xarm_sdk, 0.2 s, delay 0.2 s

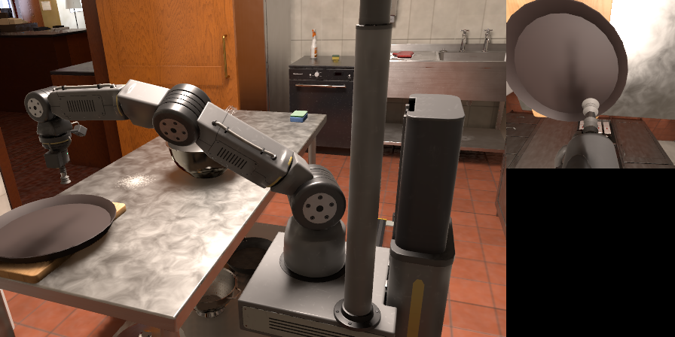R 665 94 162, 0 1 -100, -95 -32 0, 40. Base. Camera -128 840 580, 34 -86 -38, -94 -35 -5
arm.set_servo_cartesian([664.8, 94.1, 162.0, -179.8, 0.2, -71.4])
arm.set_gripper_position(850)
base.move(0.0, 0.0, 0.0)

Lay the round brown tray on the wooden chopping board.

arm.set_servo_cartesian([661.5, 94.2, 166.8, -180.1, 0.2, -71.4])
base.move(0.0, -0.2, 0.0)
